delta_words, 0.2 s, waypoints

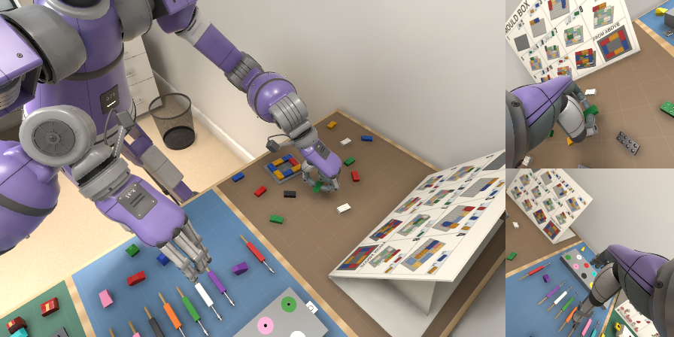R -139 430 231, 0 100 0, 85 0 -52, 96, tips 15 -12 123, 21 106 124, 4 106 125, -13 107 122. L 148 624 484, 0 100 0, -86 0 51, 4, tips 18 -32 107, 18 -59 109, 6 -43 69, -10 -40 61. Base. Camera 655, -3 75 67, 100 4 0

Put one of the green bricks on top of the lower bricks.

R away 1 tipaway 0 L left 28 up 6 away 42 cw 15 close 4t500493496i501509495m500500498r500500498 B500500500
